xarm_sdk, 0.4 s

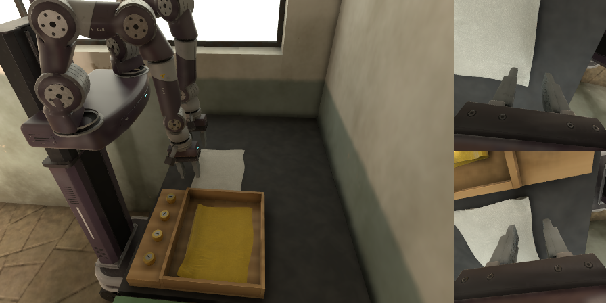R 327 -96 56, 10 3 -99, -99 -1 -10, 42. L 322 69 58, 10 -5 -99, -100 -1 -10, 42. Base. Camera 542 -785 687, -10 79 -61, 99 11 -2
right.set_servo_cartesian([327.2, -96.1, 55.6, -174.0, 1.9, -89.4])
right.set_gripper_position(383)
left.set_servo_cartesian([322.3, 69.0, 58.4, -174.5, -2.7, -89.8])
left.set_gripper_position(376)
base.move(0.0, 0.0, 0.0)

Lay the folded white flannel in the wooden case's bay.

right.set_servo_cartesian([328.2, -93.5, 55.3, -173.9, 2.4, -89.3])
left.set_servo_cartesian([322.5, 68.7, 57.1, -174.2, -2.7, -89.9])
base.move(0.0, -0.1, 0.0)
